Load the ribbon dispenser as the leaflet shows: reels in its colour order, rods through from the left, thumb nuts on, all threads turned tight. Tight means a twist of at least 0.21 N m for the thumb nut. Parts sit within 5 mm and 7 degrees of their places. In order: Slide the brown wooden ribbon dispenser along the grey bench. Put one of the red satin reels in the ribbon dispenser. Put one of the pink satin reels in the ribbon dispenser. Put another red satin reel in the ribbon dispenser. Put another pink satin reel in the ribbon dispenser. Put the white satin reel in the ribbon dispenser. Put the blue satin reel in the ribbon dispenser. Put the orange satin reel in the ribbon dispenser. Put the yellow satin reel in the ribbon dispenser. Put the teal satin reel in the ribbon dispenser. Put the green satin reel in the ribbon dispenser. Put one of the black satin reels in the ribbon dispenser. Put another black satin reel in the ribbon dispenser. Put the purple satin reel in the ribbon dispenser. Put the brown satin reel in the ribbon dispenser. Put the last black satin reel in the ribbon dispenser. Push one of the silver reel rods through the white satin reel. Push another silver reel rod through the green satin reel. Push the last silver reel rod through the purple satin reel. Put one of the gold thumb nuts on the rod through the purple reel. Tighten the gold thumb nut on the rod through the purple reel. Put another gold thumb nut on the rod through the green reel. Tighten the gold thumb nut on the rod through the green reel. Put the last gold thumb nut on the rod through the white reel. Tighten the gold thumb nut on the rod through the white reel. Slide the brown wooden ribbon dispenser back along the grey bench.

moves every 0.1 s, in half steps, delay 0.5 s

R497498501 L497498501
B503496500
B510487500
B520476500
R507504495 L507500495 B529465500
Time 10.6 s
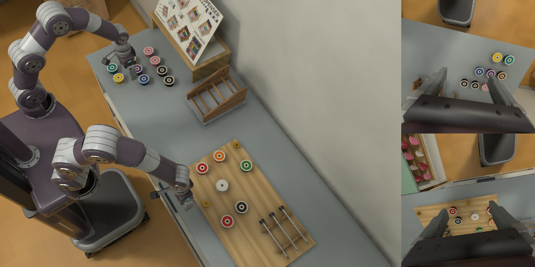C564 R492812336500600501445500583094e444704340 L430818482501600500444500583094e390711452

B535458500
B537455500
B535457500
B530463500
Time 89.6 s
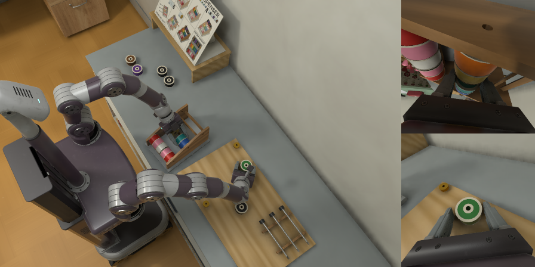C564 R564882394523558579596500472069e504797341 L490866419544580460576491565059e427762427

R497480501 L494480503
R492464502499504506500 L491462508503502499500
R478450506498510515500 L486444517506504501500
R461442512498520531500 L477436535518508506505
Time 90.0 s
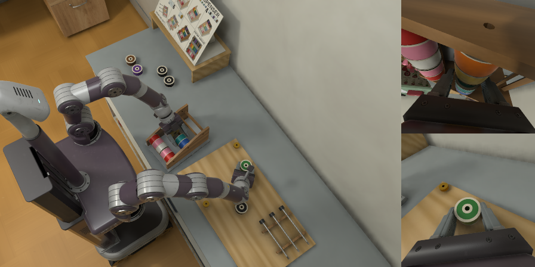C564 R564882394523558579596500472055e504797341 L490866419544580460576491565064e427763427

R442442517495530548500 L469438558530514508500
R426444520493536561500 L465446581541520512500
R418444522493538565500 L465458602549522515500
R414444522493540565500 L468474616555520518500
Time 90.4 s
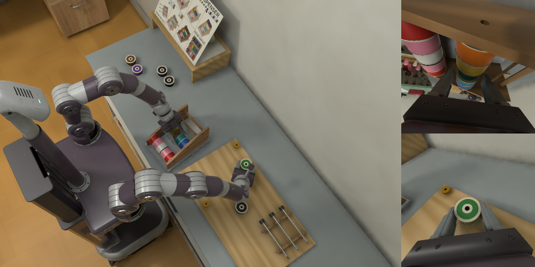C564 R563877394523559578595503470055e503794342 L489861420544581461576490564064e425760427

R411442523493540565500 L471490622554518519500
R406440522494538563500 L477506625554514519500
R404440523496538563500 L480520622554512519500
R400440526496540563500 L484530620552512518500
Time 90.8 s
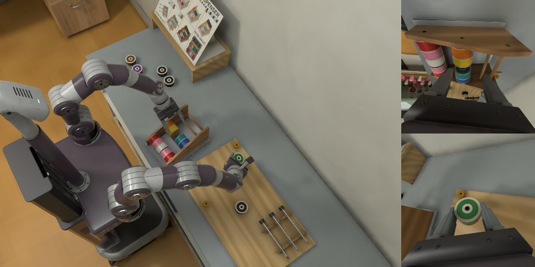C564 R550866397517569570580533449055e497776345 L482849433535591476583482552069e418748426

R397444531494542563500 L487536615552512518500
R397456535490542561500 L489540611550514517500
R396468540487544562500 L490542610551516516500
R402484545484546560500 L491542608551518516500
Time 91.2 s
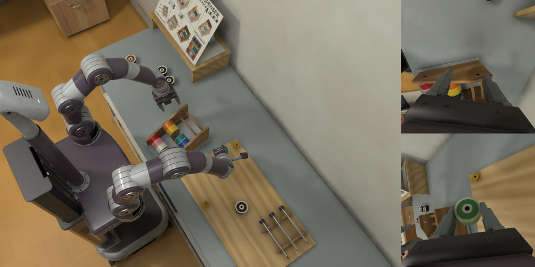C564 R532854401503578563541557428055e488759349 L476848458520598508592478534069e418745428

R408500551480548560500 L492542606553520517500
R414512554477548556500 L492542602554520515500
R421522556475550552500 L492540599555522513500
R435524548478544543500 L494532582547520511500
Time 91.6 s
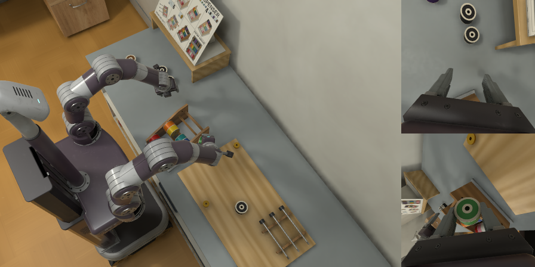C564 R511844407487580559490558419055e477747351 L473856482509592539597483518069e425752433

R453520538484532532500 L496522560534516508500
R472512521492520518500 L497512533523510504500
R487504506498508508500
R496500500
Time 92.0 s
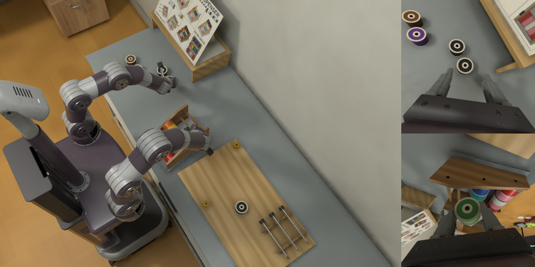C564 R492844417474581552443530424055e472744357 L471866504506574568600493500069e430768438

hold
hold
hold
hold
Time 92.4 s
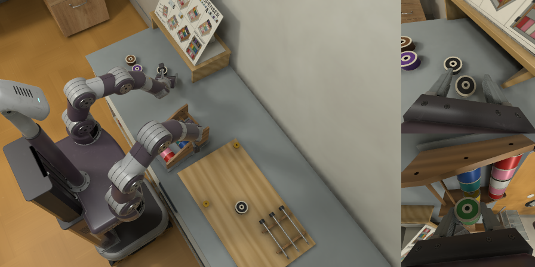C564 R484848424468582548425509435055e472747364 L470870515508558581599500490069e430782442

R499500497 L498498499
hold
R499498497
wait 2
R497502498499500502500 L499506497
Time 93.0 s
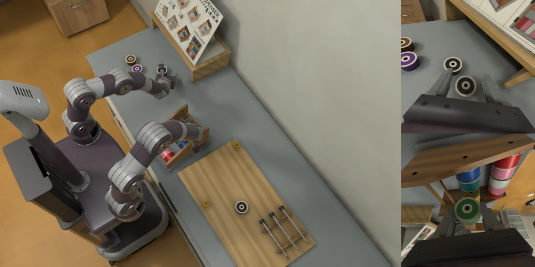C564 R484848424468581548425509435055e472747365 L470870515509558581599500489069e430783442

R492506498 L499516497
R491510499500500504500 L499528495
R491514499 L499534495
R494520499501498503500 L499536497
R495524497 L499534497
R497534498500500500500 L499528497
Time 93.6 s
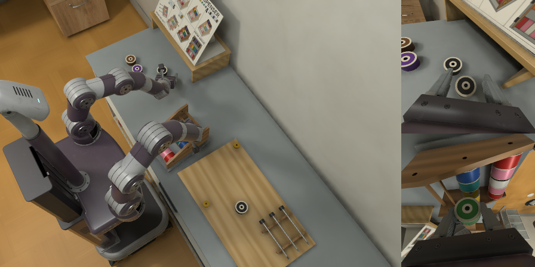C564 R484849424468581548425508435055e472747365 L470871515509558581599500489069e430783442

R498542499 L499518497
R500544500 L498508499
R498540499 L498502499
R498530499
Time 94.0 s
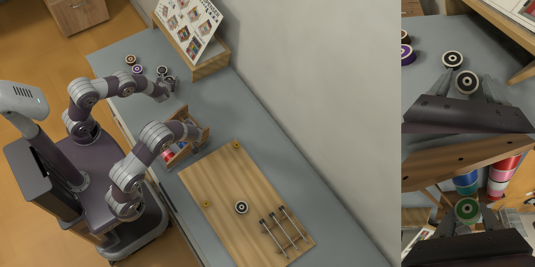C564 R482852424465581548425507435055e474749366 L470878514509558581599500490069e432789443

R498518499
R498508499
hold
hold
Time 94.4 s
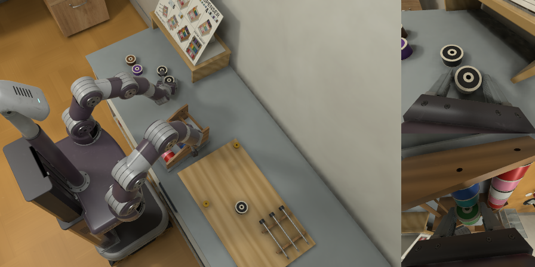C564 R482860424465581548425506434055e477754370 L470882514509557581599500489069e433792443

R498502499500500500510 L500498500500500500477
R498500499500500500509
hold
hold
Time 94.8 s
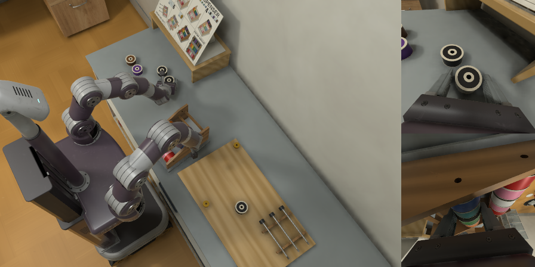C564 R482865424466581548425507435055e478757372 L470883514509557581599500489069e433793443

R499496497 L499496497
R500486496 L499486497
R502470492 L500470496
R510450478500498493500 L506452485493496496500
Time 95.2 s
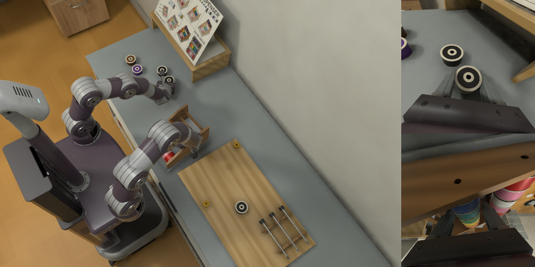C564 R482865424465581548425507435065e478758372 L470883514509558581599500489055e433793443

R523436465501496482505 L513438469483490493500
R545436443504492465500 L526430446470482488500
R567446423504490449500 L537430427461476484500
R590462408499490437500 L546430416454474480500
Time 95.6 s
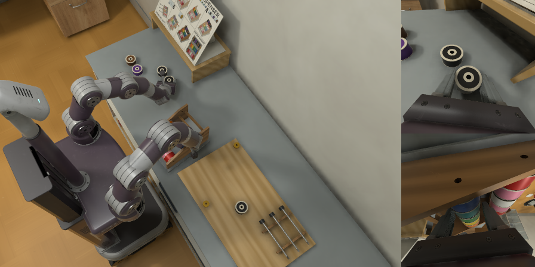C564 R482864424465581548425507435064e478757371 L470882514509558581599500489055e433792443

R602476402494492434500e462480437 L548430412450476478500
R611498403487496439500e479502453 L549430411447480479500
R614518406479500444500 L547430410448482477500
R616538407469502450500 L549430406448482475500
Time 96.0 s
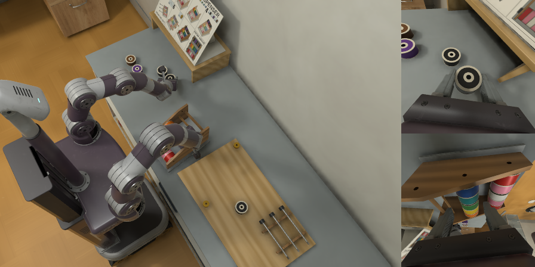C564 R487853417475584549428517433069e473747362 L473871508507566575600493496055e432779440

R612548405461506455500 L549432399448484475500
R608554401452510459500 L549442387445486475500
R598554397447512460500 L548454380442488476500
R591548391442514460500 L547472370437488478500
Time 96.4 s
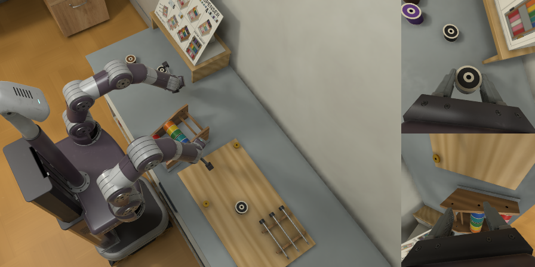C564 R508848399510588547446545429069e466743349 L483856491509586551596480517055e432761436

R579538386439516458500 L544488366435488481500
R567528384436516459500 L542500370436488484500
R557520389439514462500 L539506380438486487500
R538510414451512469500 L529506406450488490500
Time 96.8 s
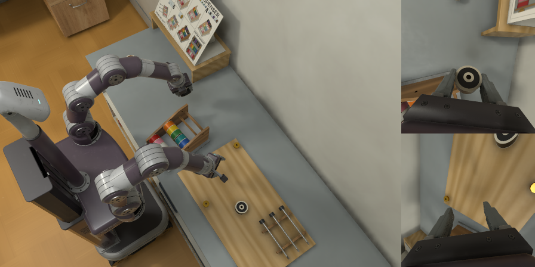C564 R532858380540588525459542419069e472751348 L494843470522595520589472537055e429751432

R522504441466508478500 L518504437466492492500
R508498470482504487500 L507500467482496494500
L502498489492498498500
hold
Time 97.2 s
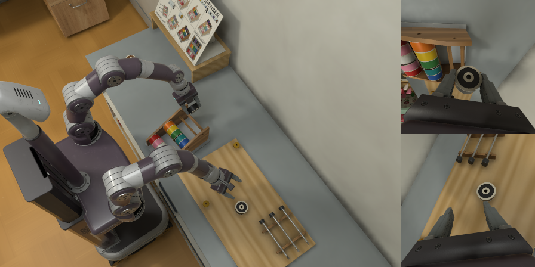C564 R550867357564576485459517410069e482763351 L504840443536592482581480556055e429750430

R497500501498500499500
hold
R498498499
hold
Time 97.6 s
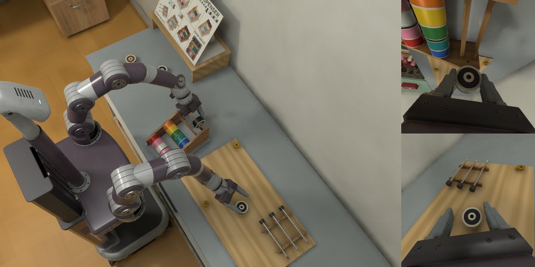C564 R557869344573559465456501410069e487772353 L509841429542582462576491564055e432754430

L497498498
hold
L496498500
hold
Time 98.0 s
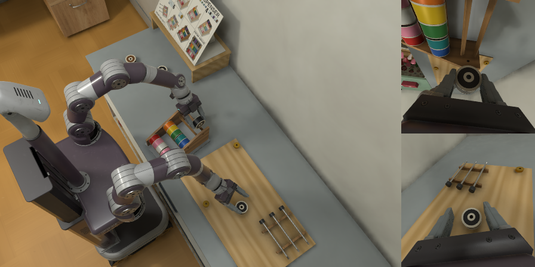C564 R557869344574557464456500410069e487773353 L509841429543582461576491565055e432754430

hold
hold
R499506497 L501504498
R499516497 L504512498499500497500
R502528497 L505528499
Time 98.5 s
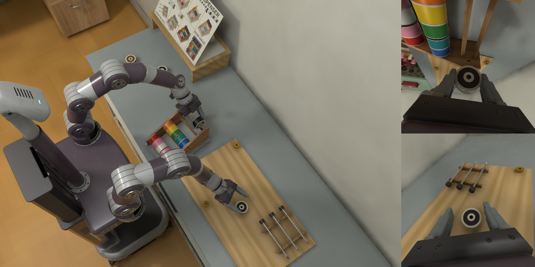C564 R557869343574557464456500410069e487773353 L509841429543582461576491565055e432754430

R502538497 L504542500
R499542497 L503552499498500499500
R498540499 L498554499
R497532501 L498546499
R497522501 L499534497
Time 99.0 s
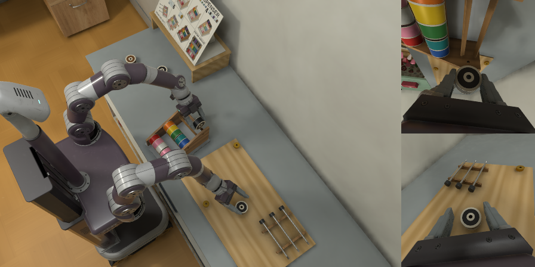C564 R557872343573557464456500410069e488774353 L510843429543581461576491565055e433754430

R497510501 L500518496
L500508496
L499502497
hold
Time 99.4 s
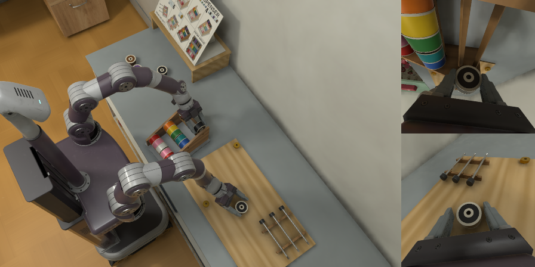C564 R557881343573557464456500410069e491782354 L510854428543581460576491565055e437761432

R498498499
hold
R498498499500500500477 L497498501500500500510
L497498501500500500509
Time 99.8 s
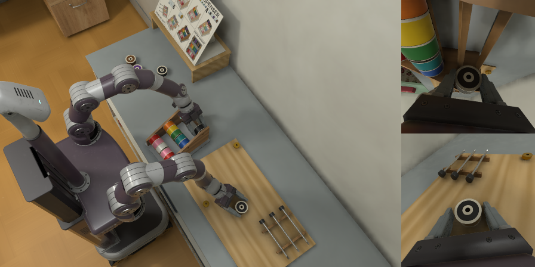C564 R557883343573557464456500410069e492785355 L511858428544581460576491565055e439764432

hold
L498498499
R497496501 L498496499
R497486501 L496484500
R498472503503500499500 L491470504
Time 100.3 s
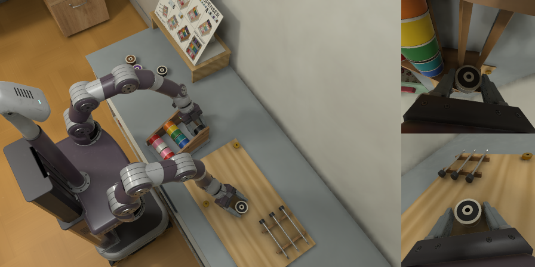C564 R557883343573557464456500410068e492785354 L511858428544581460576491565065e439764432

R493452517512500503500 L481454512505502503500
R484438537527500506500 L469444526510504506505
R474430566546498513500 L449450549523510513500
R465428588561496519500 L430464570534512522500
R455428606568494525500 L416480590542512527500
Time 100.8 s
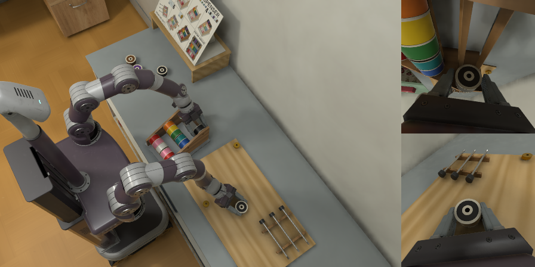C564 R557882343573557464456500410055e492784354 L511857428544581460576491565064e438763432

R449432613568492530500 L411492603548512525500
R441436618566490533500 L406502612549508523500
R435438622560486537500 L406510615548504521500
R427442624553480540500e480458495 L406518615547500518500
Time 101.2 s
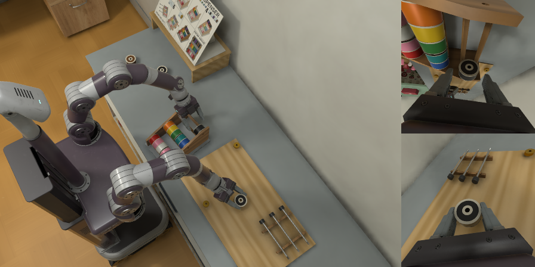C564 R554871350571566476456515412055e485770352 L505847433539586466578489561069e432755431

R420446627549478544500e491470504 L409522614545498514500
R416452627540478546500 L412528613541496512500e481510517
R411458627532478548500 L416532611539496513500e485524519
R409466626525478549500 L418534607539496516500
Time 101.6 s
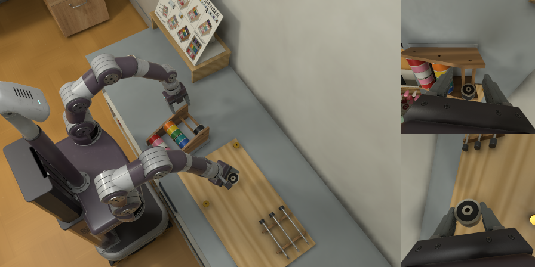C564 R544857373556582514453545424055e472755347 L486845453521597492585486552069e425748431

R408472625518482549500 L420534604538498517500
R409484623509490549500 L422536603539500520500
R411492622500496548500 L421536605540502523500
R420500615492504546500 L421536605541506528500
